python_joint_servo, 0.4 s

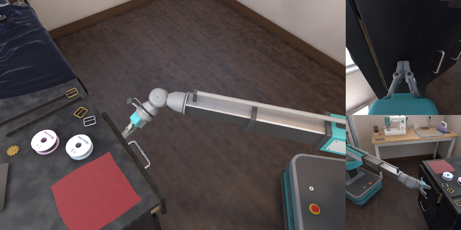R joints 6 204 204 52 -57 23, 1052 24 105, 61 60 -51, -36 -36 -86, 0. Torso joints 272. Camera 773 474 905, 12 -58 -81, -99 -17 -2
arm.servo_j([0.106, 0.204, 0.204, 0.915, -0.997, 0.394])
arm.gripper.move(0.000)
torso.move(0.272)

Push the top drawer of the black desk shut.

arm.servo_j([0.081, 0.214, 0.214, 0.908, -0.977, 0.412])
arm.gripper.move(0.001)
